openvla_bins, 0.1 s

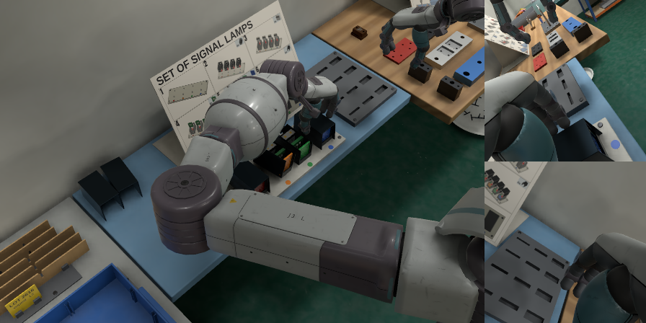R 417 -280 1517, 0 62 78, -70 -56 45, 62, tips 22 17 153, 30 99 154, 6 99 155. L 192 -108 1489, 3 58 81, -71 58 -39, 61, tips 21 -17 153, 30 -99 155, 6 -98 155. Base. Camera 1173, 0 -62 -78

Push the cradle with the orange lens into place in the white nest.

128 128 128 128 128 128 132 128 128 128 128 128 128 128 128 128 126 123 119 128 128 128 112 128 125 128 128 129 128 128 129 128 128 128 128
